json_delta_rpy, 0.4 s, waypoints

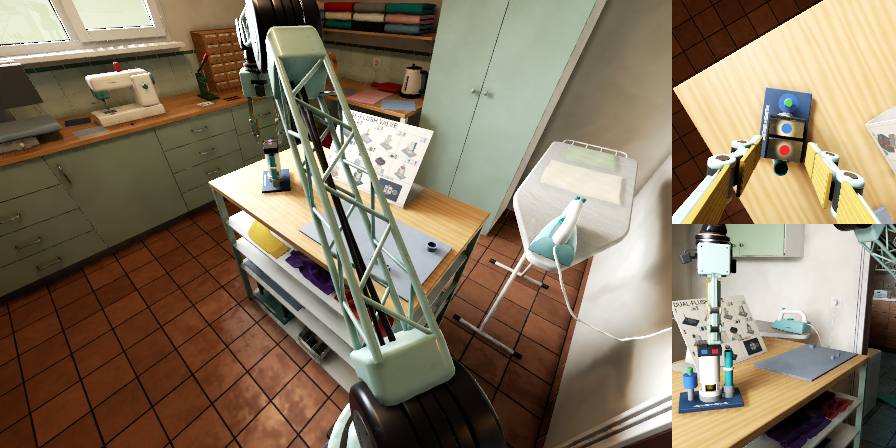R 942 -464 211, 1 -2 -100, -62 -79 0, 63. Camera 38 146 642, 52 -57 -64, -74 -67 0

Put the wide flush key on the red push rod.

{"arm": {"position": {"x": -0.7, "y": -0.4, "z": 76.5}, "rotation": {"roll": 0.1, "pitch": 0.1, "yaw": 0.0}, "grip": 0.63}}
